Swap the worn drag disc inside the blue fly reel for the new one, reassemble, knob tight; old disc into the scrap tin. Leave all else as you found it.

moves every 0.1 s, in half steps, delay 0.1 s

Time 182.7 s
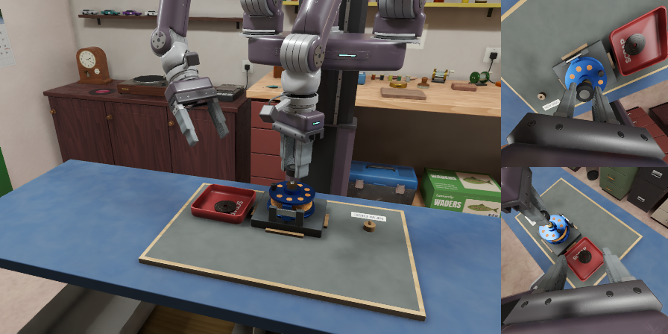C524 R480563428540576449421500438066e474457483 L525577416500600500442500581031e554466452

L501504504
R503498501
hold
hold
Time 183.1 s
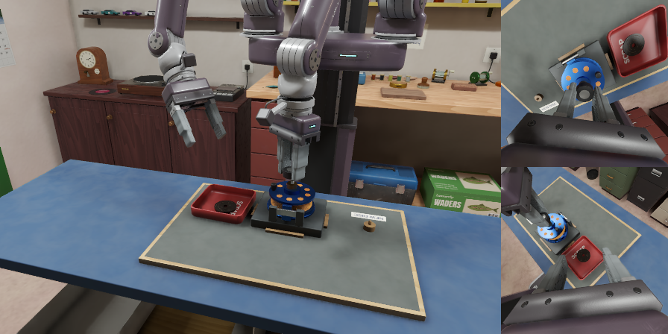C524 R479564429540577450421500438066e473457483 L524578417500600500442500581031e552468452

hold
hold
L503498501
hold
hold
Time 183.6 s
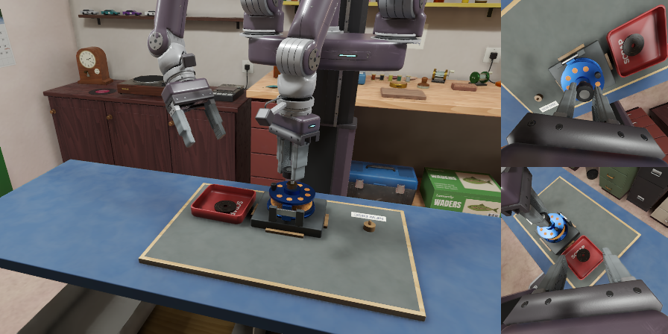C524 R479564429540577450421500438066e473458483 L524578417500600500442500581031e552468452

hold
hold
R504498500 L504498500
hold
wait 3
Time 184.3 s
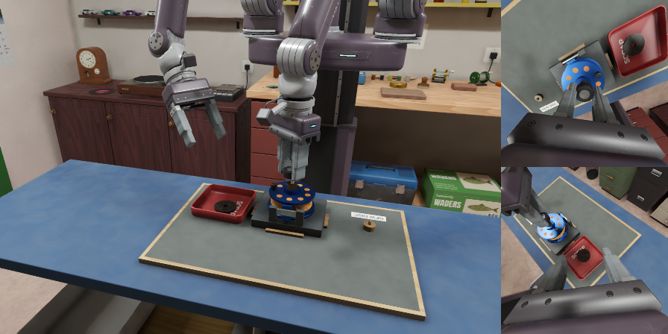C524 R479564428540577450421500438066e473458483 L524578417500600500442500581031e552468452

L507500502
L509502501
L506504500501500502500
L504504500
L503502501
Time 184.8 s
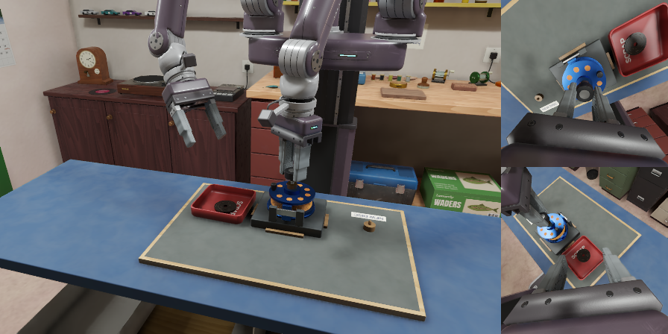C524 R479564428540577450421500438066e473458483 L525579417500600500442500581031e553468452

L503502501
L503500503
L503500503
hold
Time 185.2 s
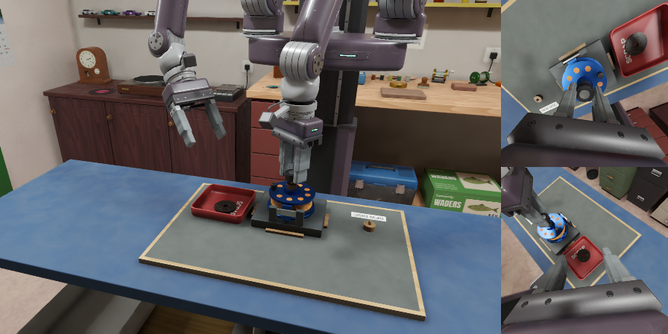C524 R479564428540577450421500438066e473458483 L525580417500600500442500581031e553469451

L501500502
hold
L503500501
L504502500
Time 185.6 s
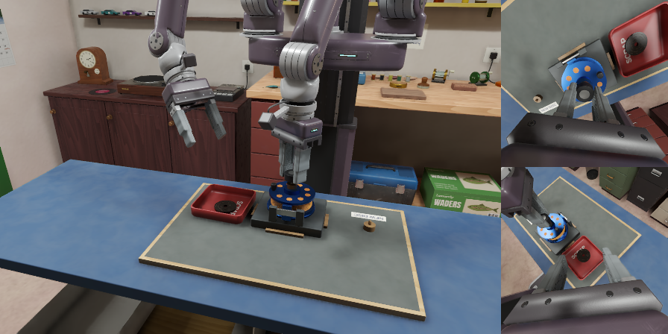C524 R479564428540577450421500438066e473458483 L525580417500600500442500581031e553469451

L503504501
L503504501
hold
L503506501
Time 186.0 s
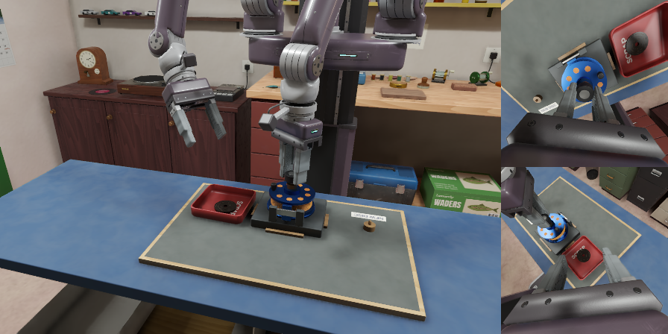C524 R479564429540577450421500438066e473458483 L525580417500600500442500581031e553469451

L503498501
hold
hold
hold
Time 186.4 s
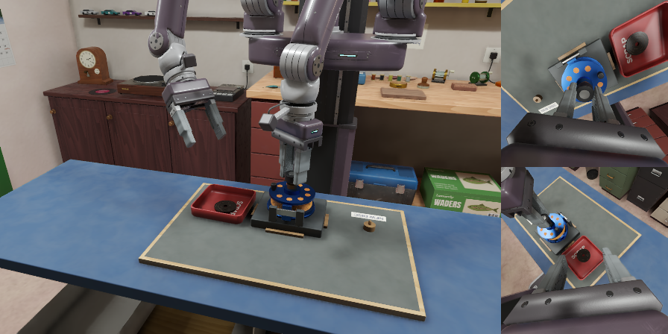C524 R479564428540577450421500438066e473458483 L525580417500600500442500581031e553469451

hold
hold
L503498501500546500500
L503500501500592500500
L503500503498608501500
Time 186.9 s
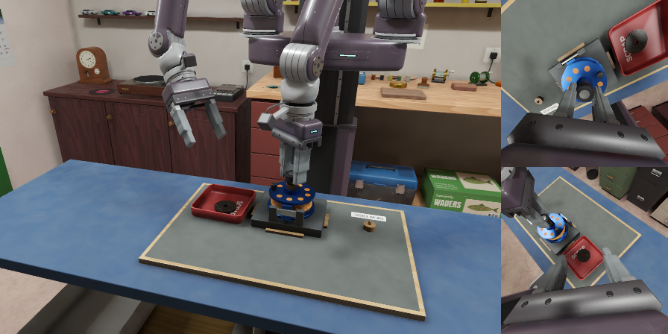C524 R479564428540577450421500438066e473458483 L525580417500600500462500592031e553469451

L503500503498610501500
L503500503500610500500
L501498502500610500500
L501498502500610500500
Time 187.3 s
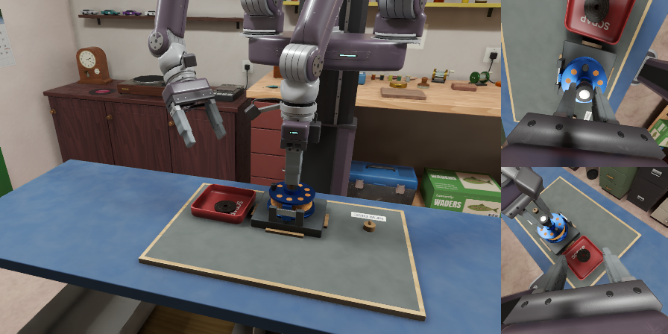C524 R479564428540577450421500438066e473458483 L525581417500600500532500595031e553469451

L501498504500610500500
L503498503500610500500
L503498503500610500500
L504498505500610500500
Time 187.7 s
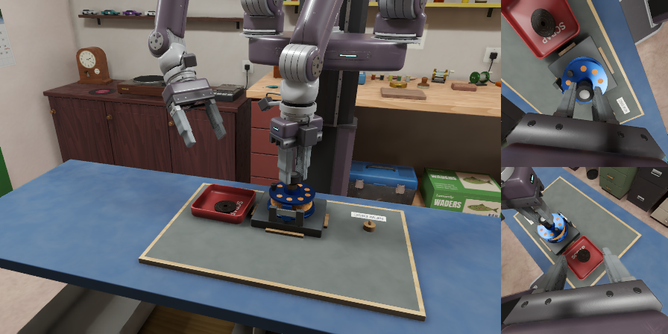C524 R479564428540577450421500438066e473457483 L525581417500600500591500542031e553469452

L504498505500610500500
L504500505500610500500
L504500505500610500500
L504498505500610500500
